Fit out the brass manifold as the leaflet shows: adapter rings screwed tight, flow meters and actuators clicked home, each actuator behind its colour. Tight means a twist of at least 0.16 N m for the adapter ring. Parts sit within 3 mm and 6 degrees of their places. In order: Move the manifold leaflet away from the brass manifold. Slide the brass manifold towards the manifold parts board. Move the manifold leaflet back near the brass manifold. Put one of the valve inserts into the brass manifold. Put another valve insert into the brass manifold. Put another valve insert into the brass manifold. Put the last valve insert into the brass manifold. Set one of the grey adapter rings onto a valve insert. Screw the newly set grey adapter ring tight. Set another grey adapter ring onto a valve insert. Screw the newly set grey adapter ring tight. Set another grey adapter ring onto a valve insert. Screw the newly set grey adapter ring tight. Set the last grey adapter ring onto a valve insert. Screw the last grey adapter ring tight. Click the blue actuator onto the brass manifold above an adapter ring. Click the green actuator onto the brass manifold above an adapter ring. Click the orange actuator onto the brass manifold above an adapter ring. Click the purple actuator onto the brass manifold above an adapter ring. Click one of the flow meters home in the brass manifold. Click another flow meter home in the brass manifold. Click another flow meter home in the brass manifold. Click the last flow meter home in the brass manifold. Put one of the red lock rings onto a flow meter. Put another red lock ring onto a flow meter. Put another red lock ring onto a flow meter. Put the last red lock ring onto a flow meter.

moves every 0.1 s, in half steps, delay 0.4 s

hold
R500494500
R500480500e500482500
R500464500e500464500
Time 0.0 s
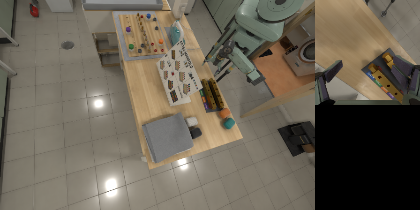C566 R656707424500600500587500450120e734678393

R500456500e500454500
R500462500e500460500
R500476500e500474500
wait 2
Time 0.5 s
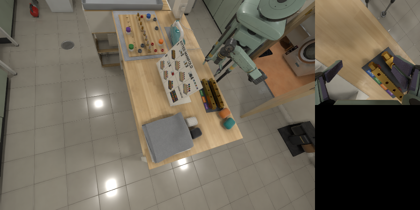C566 R656702424500600500587500450120e734674393

hold
hold
hold
B502502495
B505506484
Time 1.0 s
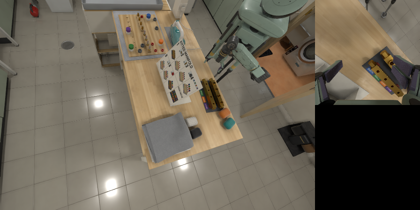C566 R656697424500600500587500450120e734669393

B510511471
B514515459
B518519448
B522523437
B525525430
B526526426
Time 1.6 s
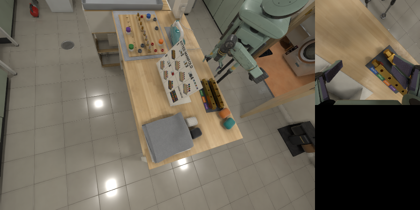C566 R651697426500600500584500446120e730669391

B527527422
B528528420
B527528423
B526526427
B524524432
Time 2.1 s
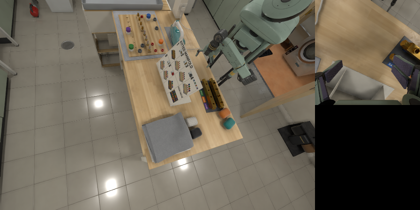C566 R634697436500600500569500427120e704668385

B521521439
B518519448
B514515460
B510511471
B505505485
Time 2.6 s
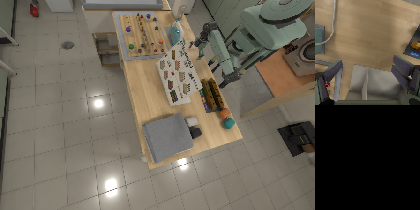C566 R618697453500600500547500412120e671668384

hold
hold
hold
hold
hold
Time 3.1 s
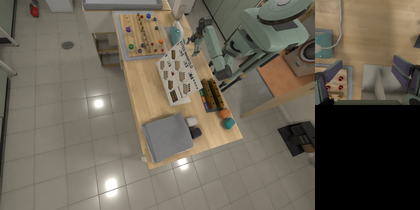C566 R612697461500600500537500407120e655668388

R499484484505492504460e530486487
R495468467510482508460e559472478
R494448447516472513460e577478468
R493440438519466514460
R489438433523462513460
R490442434526462514460
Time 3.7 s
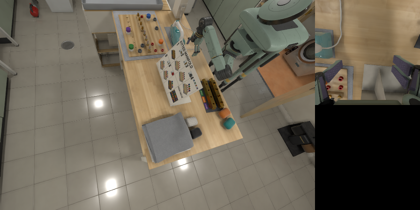C566 R612697460499600501539501408119e657668387

R491448436528462513462e581498478
R491452436527464511500e583490484
R490456434527464508500
R489458433530466509500
R491464432530466506500
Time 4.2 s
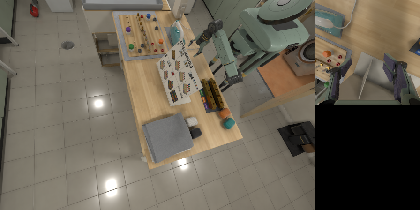C566 R610682444485597517563523425079e675667378

R492464429532466505500
R492468429532466505500
R489472426534468504500
R489478426535470503500
R490482423537470502500
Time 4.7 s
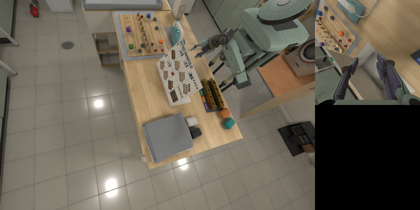C566 R607671427470589534579543457050e691670374

R490486423536472500500
R490488423535474499500
R490490434532478498500e512520497
R493494449526482500500e515516497
R496496472514490500500e509510499
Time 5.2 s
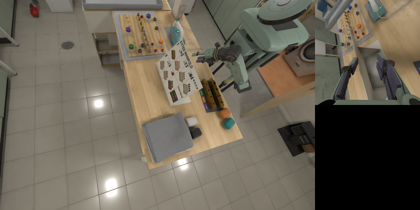C566 R605664408456575550585553496050e699678371

R498500489504496499500
hold
hold
R493510514500500500478
R483520525500498500500
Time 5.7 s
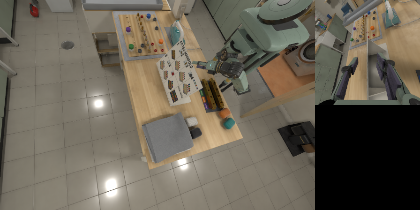C566 R602662393448562559584549524050e701683370

R476528533
R474530529
R474532529
R474532529
R474528526
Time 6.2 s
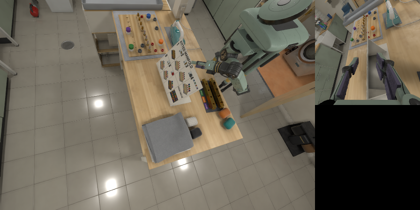C566 R601664396447562558584548525045e701684370

R480522520
R489512512
hold
R500500500
R502500499500500500472
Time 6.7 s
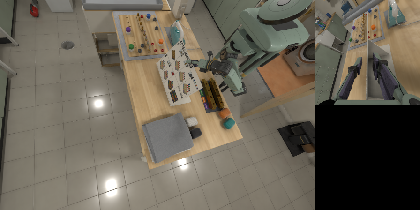C566 R594671404447562558584548525028e698688370

hold
R500500500
hold
hold
hold
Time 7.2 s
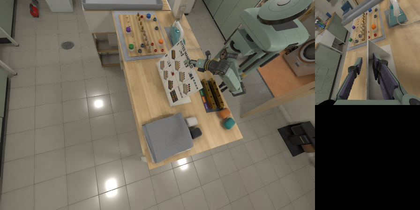C566 R593673405447562558584548525026e698689370

hold
hold
hold
hold
R500498500
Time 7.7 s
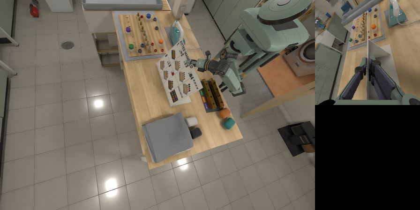C566 R593673405447562558584549524003e697689370

R500488500
R500478500500498500500
R500476493501490502500
R498480487499480503500
R498486482499474503500
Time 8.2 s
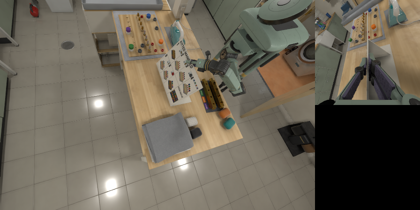C566 R593673405447562558584549524002e697689370

R498492482498474501500
R497498481501474502500
R495500477501472502500
R493500478498472501500
R493498478498472501500
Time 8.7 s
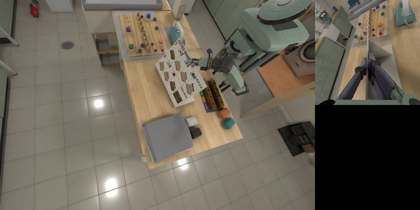C566 R592668402439562550579549536002e701686370

R491496479498474501500
R492498477501472502500
R489498476500472500500e523468509
R488498474498472501500
R486496476498474501500
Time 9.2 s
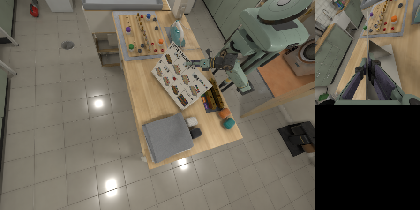C566 R590669397429562533568549555002e708682371

R483498475498472501500
R482496473498472501500
R482498473498472501500
R480498470498472501500
R477498469500472500500
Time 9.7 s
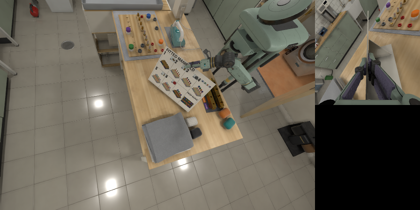C566 R587668391423562515552548570002e713675373

R475498469500472500500
R475498469498472501500
R475498469498472501500e476476507
R474498467498472501500e461492499
R470498465498472501500e453504495
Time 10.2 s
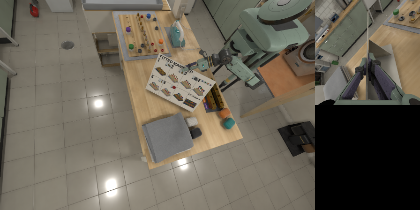C566 R581668383422562496533548581002e713666375

R469498463498472501500e449508495
R469498463498472501500e445510496
R467498464498472501500e446510497
R467498464498472501500e446500502
R467500464498474501500e446500505
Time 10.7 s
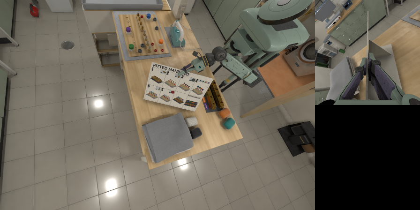C566 R573668375425562476512548587002e705661376

R467500462498474501500e441506505
R466502460500472500500e439504509
R470508465498476501500
R474512472498480501500
R487518484498488501500
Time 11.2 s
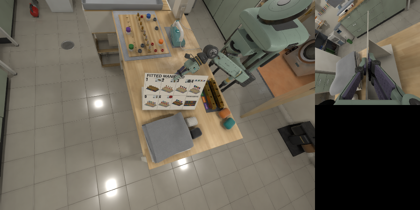C566 R565668365433562458490549587002e690662377

R497518495
R500512500
hold
R500502500
hold
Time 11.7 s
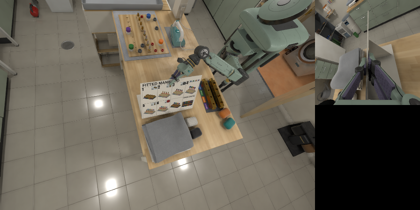C566 R558672358441561447475548584002e679663379

R502504499500500500524
hold
hold
hold
R498498501
hold
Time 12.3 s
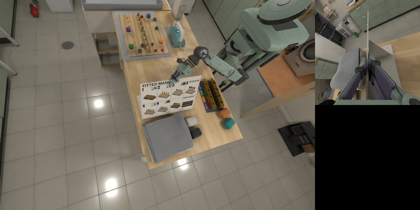C566 R559673359442561447476549584005e679663379

R501498502500500500515
R511490509
R520478520
R530466531e517488501
R536462533e512502497
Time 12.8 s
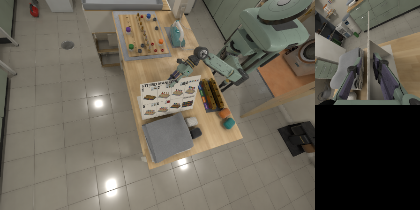C566 R558673358442561447475549584030e679663379

R540458536e512502497
R539464534501502497540
R547478524501506490540
R558496512497512481540
R578508506496520472540
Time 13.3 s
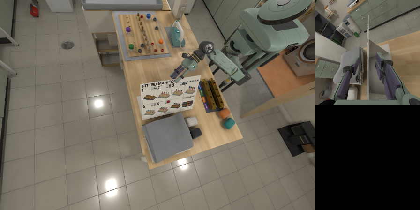C566 R565666365441561447475549584045e683662378

R596514508497524466540
R606518509497528463540
R612524510498532461540
R609530509499532462534
R605534510500532464500
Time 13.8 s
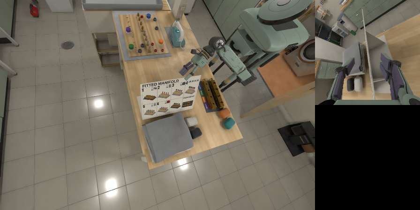C566 R581663369445568451492553584073e691660378

R606540509500534464500e562530495
R606544509502538463500e564530499
R601550508504538466500e574512511
R599554509505538468500e579508518
R598558510505538468500e581502525
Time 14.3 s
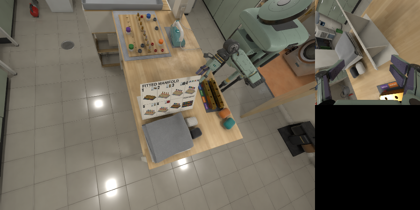C566 R609670372457582463532552579117e710662376

R595564509508540468500e581496533
R594568508509540470500e577502533
R592568509511540473500e571510532
R588572509511538476500e566516531
R584574507512536478500e562514533
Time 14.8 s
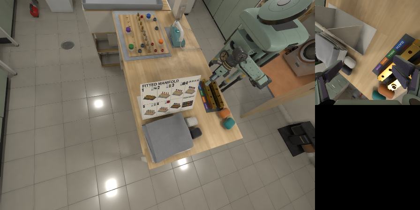C566 R634683374472593476569537562120e730667379

R582576508510536479500e561516534
R578572509512532482500e553524530
R562556507510526486500e541516526
R543540503506518491500e526494526
R523520502e515486519
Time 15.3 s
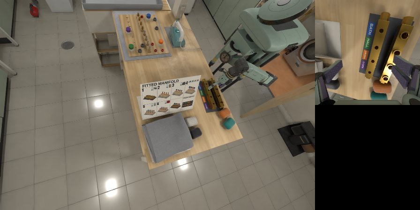C566 R657702375487599491592515536120e749670387

R508506502501502497500
R500500500
hold
R499502498
R499512498
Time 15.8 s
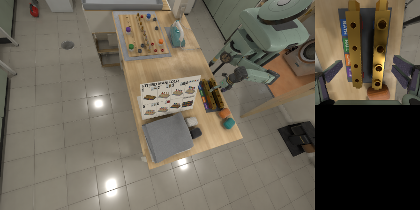C566 R669713376494600498598506520120e759672394

R498524497
R499532496
R499534496
R498542497
R496548498
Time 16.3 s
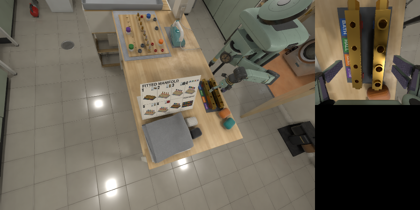C566 R669714376495600498598505520120e759672394

R497548499
R498542501
R498526501
R500510500
hold
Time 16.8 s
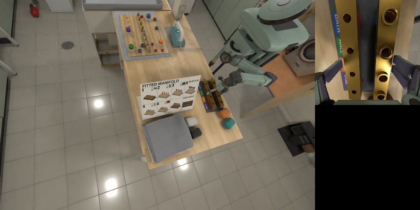C566 R668725375495600499598505520120e759677392

R500500500500500500460
R500500500500500500460
R500500500500500500460
R500498500500500500460
R500500500500500500490
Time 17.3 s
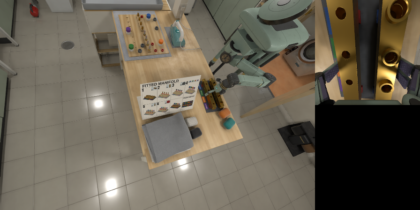C566 R668730375495600498598505520120e760680392

R500500500500500500490
R500500500500500500490
hold
hold
hold
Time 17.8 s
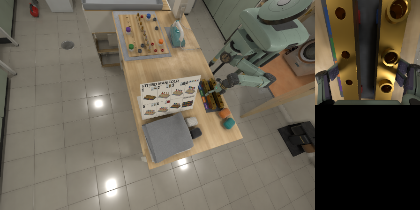C566 R668730375495600498598505520112e760680392

R497496502
R493494507
R487492513
R483490521
R477490530
R474490534
R472490538501500502500
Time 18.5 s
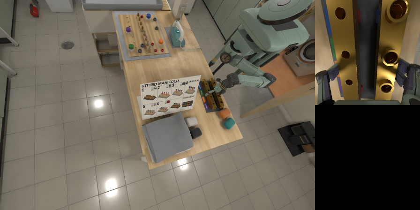C566 R668730375496600498598505520111e759680392

R470490541
R466490546501500502500
R464490548501500502500
R464490548
R464490548501500502500
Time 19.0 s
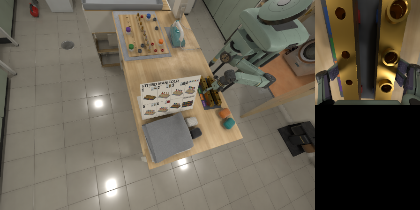C566 R663730382496600498598504522111e756678390

R464490550
R464490550e461474485
R464490550
R464490548501500502500
R464490548
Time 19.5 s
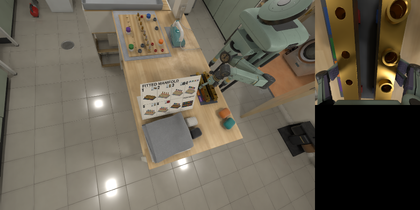C566 R655730393496600498597504523111e749675385

R464490548
R464490548
R464490548501500502500
R464490548
R464490550
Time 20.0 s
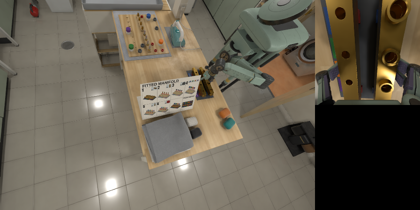C566 R648730404496600498597504525111e738669381

R465490549e446498483
R465490549501500502500e438514479
R464490548e437512481
R464490548
R464490548
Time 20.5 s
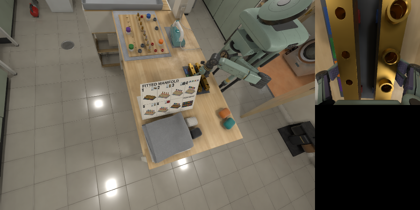C566 R639730415496600498597504526111e725664378

R464490548502500503500
R465490545e439506495
R468490543e440520492
R472490538502500503500e446518495
R476490533e458504501
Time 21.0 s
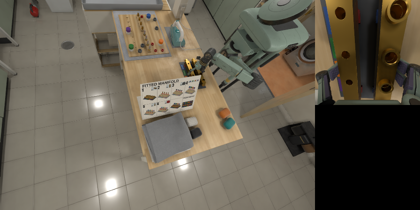C566 R632730426496600498596504527111e709665375

R480490528e467498505
R482490524
R487490516
R492490510
hold
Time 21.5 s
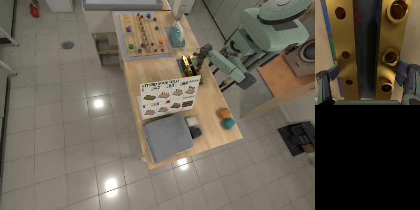C566 R626729434497600498596504528111e695666375

R496490505501500504500
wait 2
R488490503
R479490502
R463488495
R450488490
R437488481
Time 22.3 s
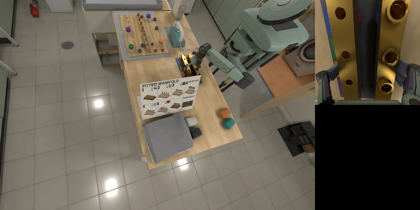C566 R624729436497600498596504528111e692666375

R428488478
R416488474
R410488473
R406488471
R408488472
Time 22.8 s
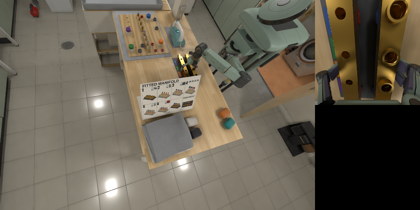C566 R615729434497600498596504527111e686666376

R408488472
R409488471
R409488471
R413490473
R411490475
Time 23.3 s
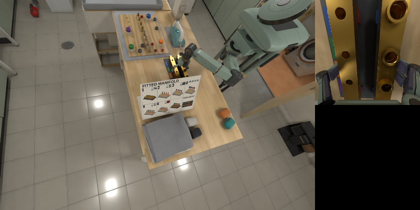C566 R593729428497600498596503527111e672668379

R411490475
R412490472
R415490472
R412490472
R411490475
